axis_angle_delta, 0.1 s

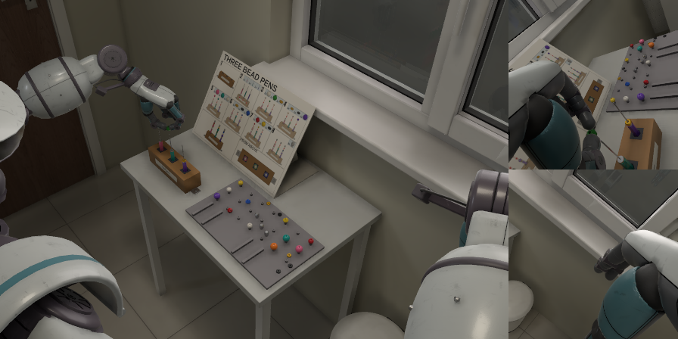R 594 -582 1175, -1 0 -100, 100 0 -1, 119, tips 21 -14 152, 30 130 154, 6 130 155. L 760 326 889, 9 -19 -98, -41 89 -21, 1, tips 24 -42 133, 27 -72 136, 9 -56 80. Base. Camera -16 -640 1823, 57 47 -67, 64 -77 0

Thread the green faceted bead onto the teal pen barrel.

right position: 0.0 0.0 0.0; rotation: -0.76 0.63 -0.14 0.1
left position: -0.2 -0.2 -0.6; rotation: -0.87 -0.49 -0.01 5.1; gripper: 0.0; thumb: 0.1 -0.4 -0.1; index: 0.0 0.3 -0.2; middle: 0.0 0.0 0.0
base: 0.0 0.0 0.0
